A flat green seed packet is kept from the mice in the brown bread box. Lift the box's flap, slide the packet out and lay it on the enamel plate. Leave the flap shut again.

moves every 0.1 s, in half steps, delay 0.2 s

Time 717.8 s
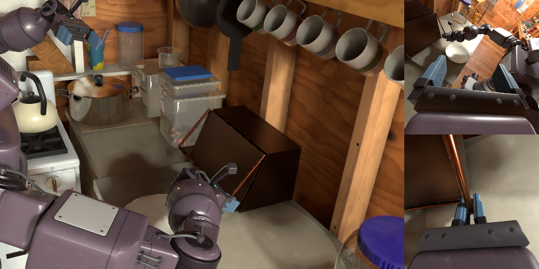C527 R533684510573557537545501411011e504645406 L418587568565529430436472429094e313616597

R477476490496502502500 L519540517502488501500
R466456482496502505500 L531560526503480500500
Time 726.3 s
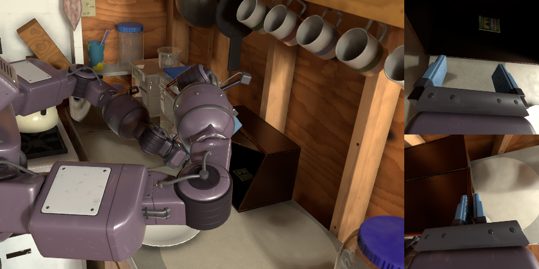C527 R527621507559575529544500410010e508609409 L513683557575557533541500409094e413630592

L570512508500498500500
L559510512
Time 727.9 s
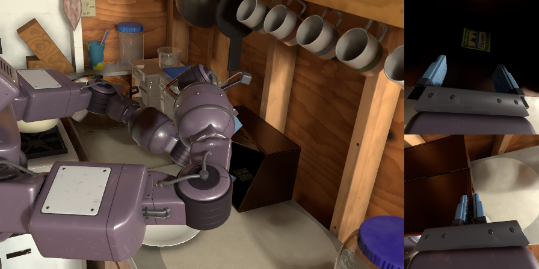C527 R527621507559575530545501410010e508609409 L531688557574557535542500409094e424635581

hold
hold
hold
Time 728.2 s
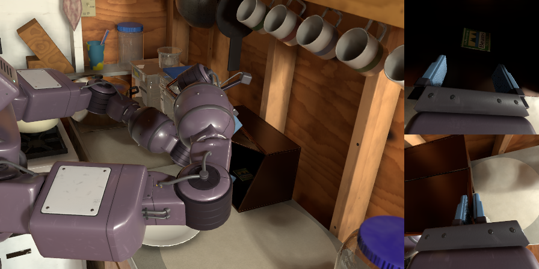C527 R527621507559575530545501411010e508609409 L531688558574557535542500409094e424635581

hold
L516498502
L534498508
L547498514
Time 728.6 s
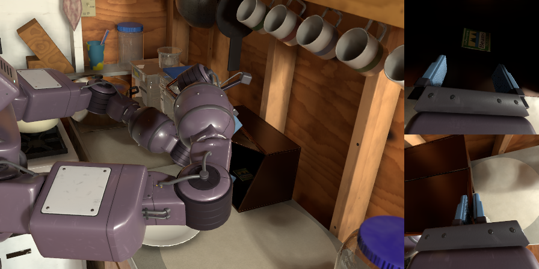C527 R527621507559575530545501410010e508609409 L532688558574557535542500409094e425635581

L549498518
L550500520
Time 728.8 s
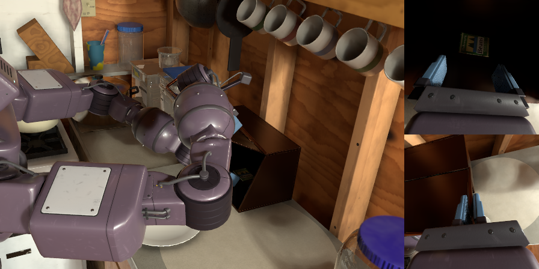C527 R527621507559575530544501410010e508609409 L537688559574557535542500409094e428635578

L549500522
L543498520
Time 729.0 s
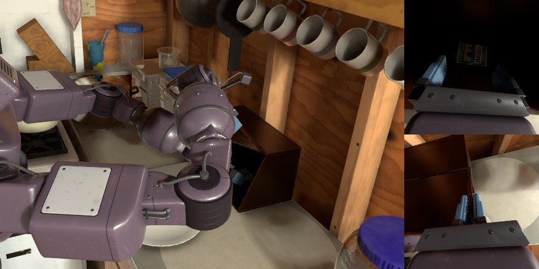C527 R527621507559575530544501410010e508609409 L544688562574558535543501410094e431635574

R500496500 L537500518
L518500509
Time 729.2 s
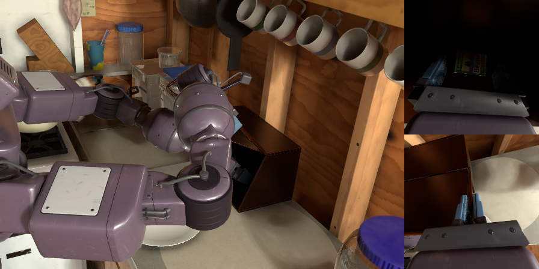C527 R527621507559575530544501410010e508609409 L549688564574558535543500410094e434635571

L506500502
hold
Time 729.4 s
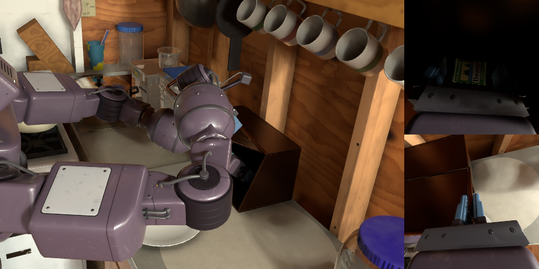C527 R527621507559575530544501410010e508609409 L550688565574558535542500409094e435636568

hold
hold
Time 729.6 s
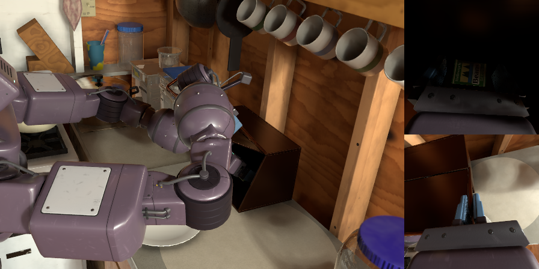C527 R527621507559575530544501410010e508609409 L551688565574557535542500409094e435636568

L499502502
L499506502
L500506500
L500500500
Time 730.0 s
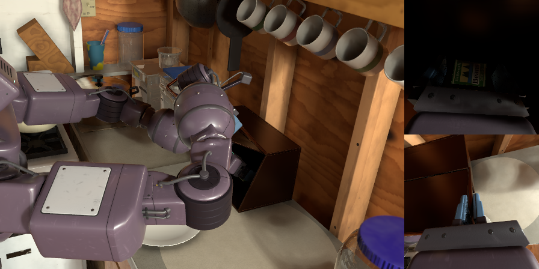C527 R527621507559575530544501410010e508609409 L550688565574557535542500409094e435636568

hold
hold
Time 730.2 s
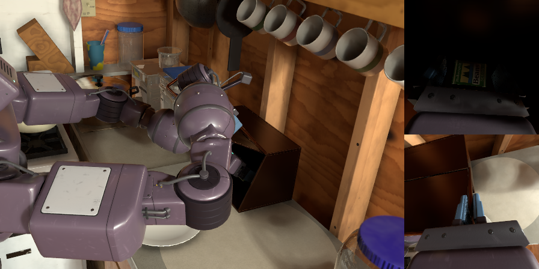C527 R527621507559575530544501410010e508609409 L551688565574557535542500409094e435636568

L498500499
hold
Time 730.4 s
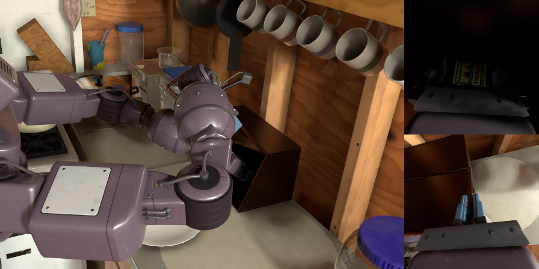C527 R527621507559575530544501410010e508609409 L551688565574557535542500409094e435636568

hold
L500500500500500500497
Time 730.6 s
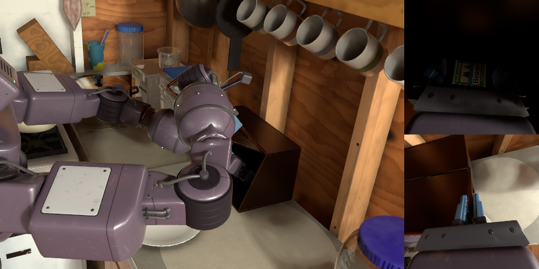C527 R527621507559575530544501410010e508609409 L550688565574557535542500409094e435636568

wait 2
L498500499498500499496
hold
L500500500500500500497
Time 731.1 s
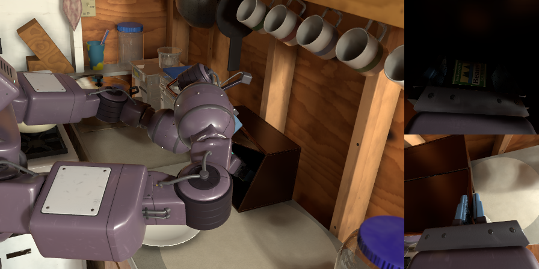C527 R527621507559575530544501410010e508609409 L550688565574557535542500409090e435636568

hold
L500500500500500500497
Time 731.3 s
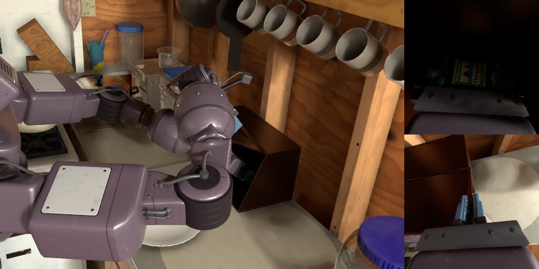C527 R527621507559575530544501410010e508609409 L550688565574557535542500409087e435636568

hold
L500500500500500500497
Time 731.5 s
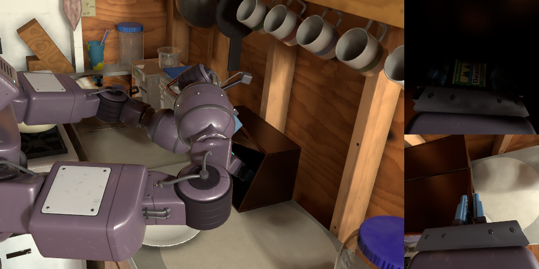C527 R527621507559575530544501410010e508609409 L550688565574557535542500409084e435636568

hold
L500500500500500500497
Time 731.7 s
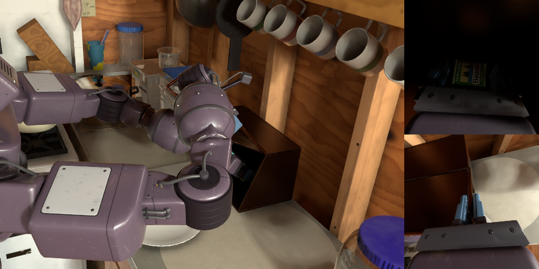C527 R527621507559575530544501410010e508609409 L550688565574557535542500409081e435636568

hold
L500500500500500500497
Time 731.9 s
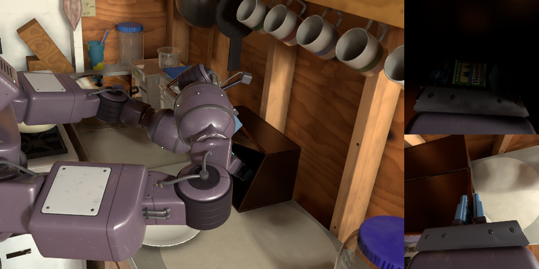C527 R527621507559575530544501410010e508609409 L550688565574557535542500409078e435636568

hold
L498500499498500499497
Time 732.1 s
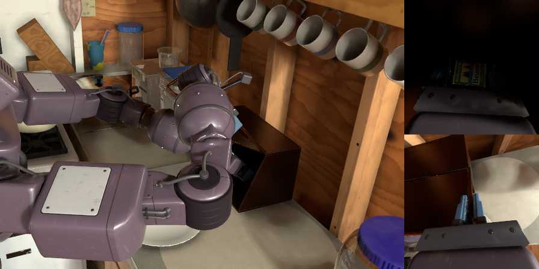C527 R527621507559575530544501410010e508609409 L551688565574557535542500409075e435636568

hold
L500500500500500500497
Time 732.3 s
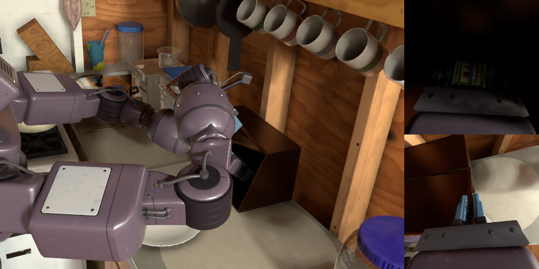C527 R527621507559575530544501410010e508609409 L551688565574557535542500409072e435636568

hold
L500500500500500500497
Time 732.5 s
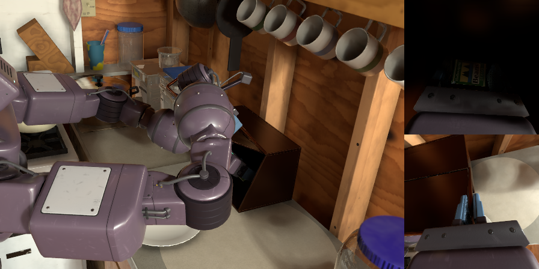C527 R527621507559575530544501410010e508609409 L550688565574557535542500409070e435636568

hold
hold
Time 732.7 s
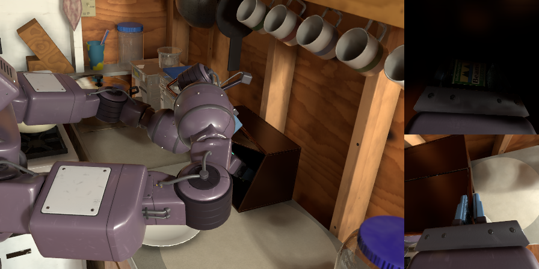C527 R527621507559575530544501410010e508609409 L550688565574557535542500409069e435636568

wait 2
L480500493
L461500483
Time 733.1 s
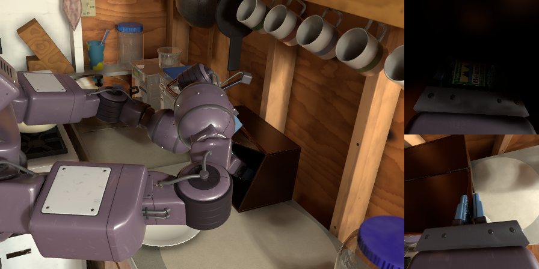C527 R527621507559575530544501410010e508609409 L550688565574557535542500409069e435636568

L447498477
L443498472
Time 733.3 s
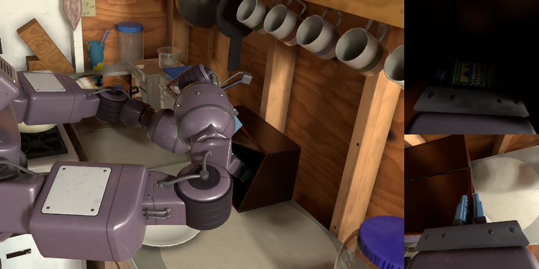C527 R527621507559575530544501410010e508609409 L546688563574557535542500409069e433636572

L442498471
L442498471
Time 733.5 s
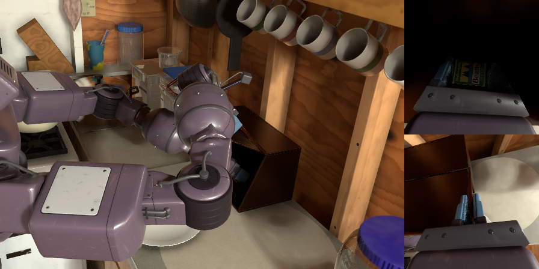C527 R527621507559575530544501410010e508609409 L540688560574557535542500409069e429636576

L443496472
L443492469
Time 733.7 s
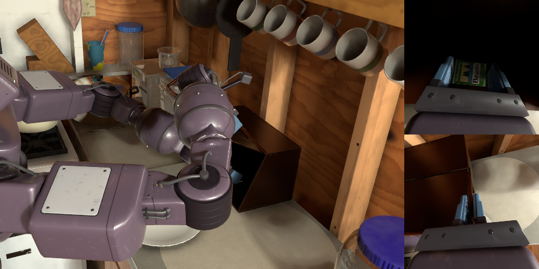C527 R527621507559575530544501410010e508609409 L535688558574557535542500409069e426636580

L438486463
L434480455499502502500
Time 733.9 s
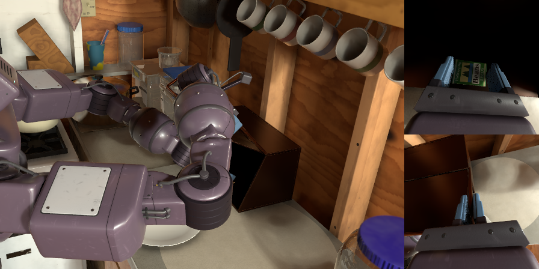C527 R527621507559575530544501410010e508609409 L528687554575557535542500409069e423635583

L432474448499504502500
L430472439502506501500
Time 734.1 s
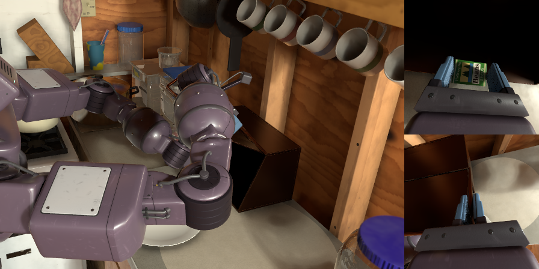C527 R527621507559575530544501410010e508609409 L522686550575557534542500409069e420635585

L436478429502510501500
L442482421499512502500
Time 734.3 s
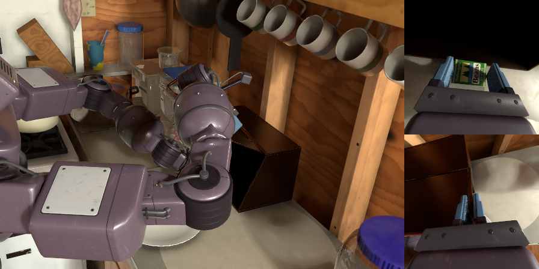C527 R527621507559575530544501410010e508609409 L514683545575558533541500409069e418633587

L449486416499514502500
L451488412500516503500
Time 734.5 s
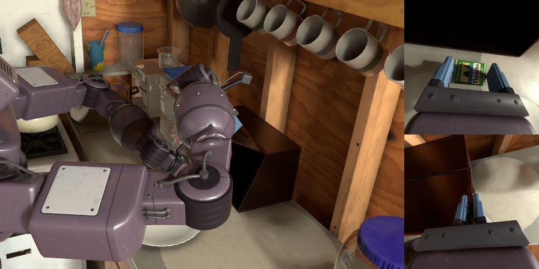C527 R527621507559575530544501410010e508609409 L508681537576558530537500407069e418633587

L452488411500516503500
L453490414498516503500
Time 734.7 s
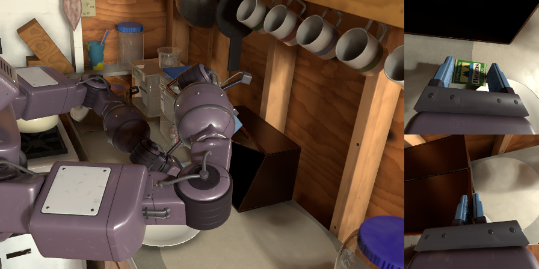C527 R527621507559575530544501410010e508609409 L502679528577558526532500405069e420634586

L457500424499514502500e524506478
L463512437499510502500
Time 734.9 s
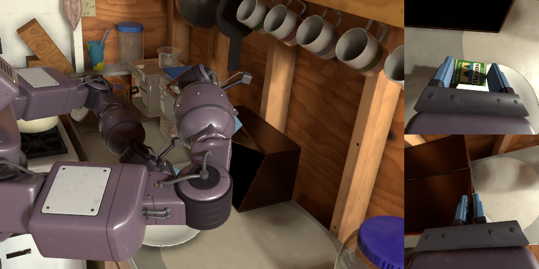C527 R527621507559575530544501410010e508609409 L495678516578559520525500403069e422634584

L470524447
L474532455
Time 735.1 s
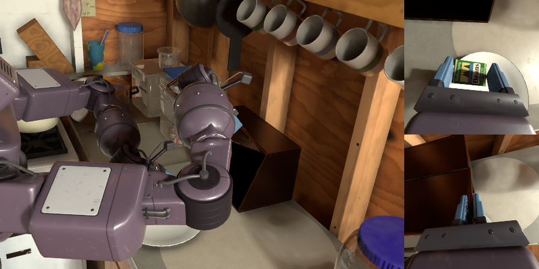C527 R527621507559575530544501410010e508609409 L491679509578560517521500402069e424636581

L477534465
L483528472
